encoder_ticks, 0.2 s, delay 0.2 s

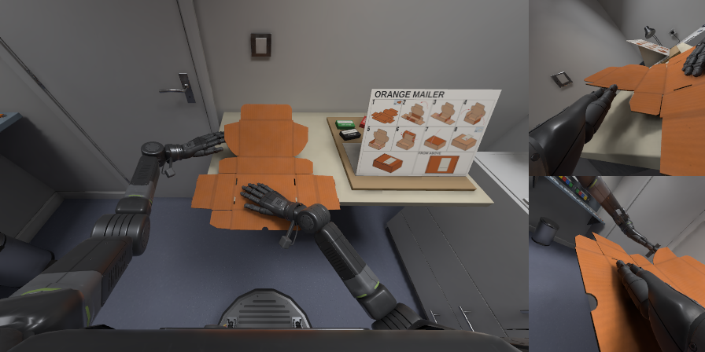R joints 6 15 -30 105 40 -45 -27, 412 10 833, 26 32 -91, 55 73 41, 30, tips 56 104 74, 27 143 97, 4 155 100, -17 146 95, -40 123 85. L joints 44 19 -6 44 92 -71 -87, 622 198 906, 29 -53 -79, -38 70 -61, 29, tips 56 -104 75, 25 -143 98, 4 -153 102, -17 -145 98, -40 -121 88. Torso joints 356. Base. Camera 71 1 1444, 64 0 -77, 0 -100 0
2121,2218,1704,3244,2504,1538,1735,30,56,104,74,27,143,97,4,155,100,-17,146,95,-40,123,85,2552,2259,1982,2544,3091,1240,1060,29,56,-104,75,25,-143,98,4,-153,102,-17,-145,98,-40,-121,88,356,0,0,2048

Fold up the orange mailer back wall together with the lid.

2124,2215,1703,3236,2494,1515,1747,15,56,104,74,27,140,100,4,148,108,-18,140,102,-40,123,86,2592,2319,1928,2643,3087,1048,1141,31,56,-103,75,28,-146,94,5,-153,102,-18,-144,98,-40,-120,88,356,0,0,2048
